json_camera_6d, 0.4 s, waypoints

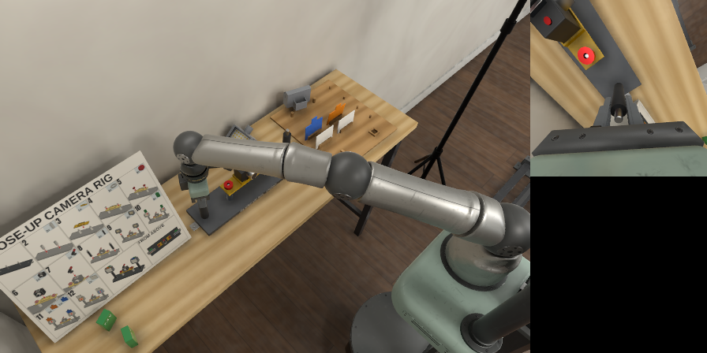R -175 62 1121, -1 58 82, 23 80 -56, 24. Base. Camera 1060, 1 -58 -82
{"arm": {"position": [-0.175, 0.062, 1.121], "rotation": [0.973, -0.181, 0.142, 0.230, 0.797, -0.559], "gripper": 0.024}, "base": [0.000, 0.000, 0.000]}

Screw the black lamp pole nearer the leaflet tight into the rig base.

{"arm": {"position": [-0.175, 0.061, 1.122], "rotation": [0.969, -0.196, 0.151, 0.247, 0.796, -0.552], "gripper": 0.039}, "base": [0.000, 0.000, 0.000]}
